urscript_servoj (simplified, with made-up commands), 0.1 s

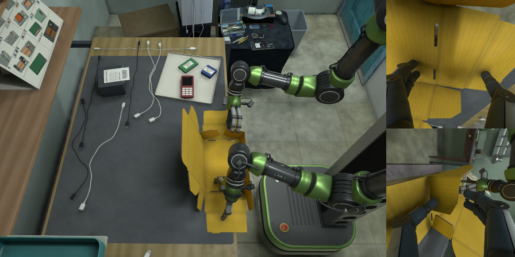R joints 12 1 96 29 -93 -104, 479 -124 861, 5 93 -37, -19 38 91, 49, tips 0 -34 145, 12 32 147, -12 32 147. L joints -19 8 92 -41 -104 -69, 532 149 819, 23 0 -97, -10 99 -2, 120, tips 0 69 145, 12 -69 146, -12 -67 146. Torso joints 637. Base. Camera 623 476 1890, 1 -51 -86, -100 -1 -1
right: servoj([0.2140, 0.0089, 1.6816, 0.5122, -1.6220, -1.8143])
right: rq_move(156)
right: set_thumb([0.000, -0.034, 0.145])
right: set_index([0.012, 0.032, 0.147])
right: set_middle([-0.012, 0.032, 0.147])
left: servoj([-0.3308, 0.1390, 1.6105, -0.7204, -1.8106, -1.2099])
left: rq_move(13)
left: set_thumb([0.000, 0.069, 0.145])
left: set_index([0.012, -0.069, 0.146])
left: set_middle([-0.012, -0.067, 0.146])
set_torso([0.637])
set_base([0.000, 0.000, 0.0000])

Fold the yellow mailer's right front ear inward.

right: servoj([0.1005, -0.0173, 1.7152, 0.4973, -1.5691, -1.7069])
right: rq_move(155)
right: set_index([0.012, 0.033, 0.147])
right: set_middle([-0.012, 0.033, 0.147])
left: servoj([-0.3383, 0.1363, 1.5577, -0.7307, -1.7840, -1.1714])
left: rq_move(43)
left: set_thumb([0.000, 0.049, 0.149])
left: set_index([0.012, -0.026, 0.150])
left: set_middle([-0.012, -0.067, 0.147])
set_torso([0.635])
set_base([0.000, 0.000, 0.0002])
